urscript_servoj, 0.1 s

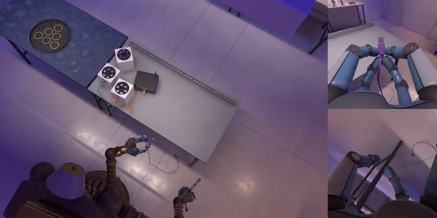R joints 97 108 -146 116 6 -25 11, 406 -759 537, 48 -31 -82, 36 92 -14, 24, tips 0 -22 178, 146 0 158, 0 22 179, -146 0 158. L joints 88 -56 -130 128 -16 -83 99, 559 -307 1049, 67 -72 -20, -42 -58 70, 13, tips 0 20 177, 20 -4 177, -2 -13 174, -12 0 173. Torso joints 46. Base. Camera 158 -482 2877, 35 9 -93, 37 -93 5
servoj([1.6886, 1.8774, -2.5569, 2.0159, 0.1044, -0.4450, 0.1990]) # right
rq_move(224) # right
set_thumb([0.000, -0.022, 0.178]) # right
set_index([0.146, 0.000, 0.158]) # right
set_middle([0.000, 0.022, 0.179]) # right
set_ring([-0.146, 0.000, 0.158]) # right
servoj([1.5278, -0.9847, -2.2627, 2.2281, -0.2827, -1.4501, 1.7238]) # left
rq_move(238) # left
set_thumb([0.000, 0.020, 0.177]) # left
set_index([0.020, -0.004, 0.177]) # left
set_middle([-0.002, -0.013, 0.174]) # left
set_ring([-0.012, 0.000, 0.173]) # left
set_torso([0.046])
set_base([0.000, 0.000, 0.0000])

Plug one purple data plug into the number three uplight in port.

servoj([1.6873, 1.8755, -2.5564, 2.0170, 0.1123, -0.4506, 0.1933]) # right
set_thumb([0.000, -0.021, 0.178]) # right
set_index([0.145, 0.000, 0.158]) # right
set_middle([-0.001, 0.022, 0.179]) # right
servoj([1.5389, -1.0434, -2.3128, 2.2140, -0.2777, -1.4440, 1.7148]) # left
rq_move(254) # left
set_thumb([0.000, 0.014, 0.173]) # left
set_index([0.009, 0.000, 0.171]) # left
set_middle([0.000, -0.009, 0.171]) # left
set_ring([-0.010, 0.000, 0.172]) # left
set_base([0.000, 0.000, -0.0003])
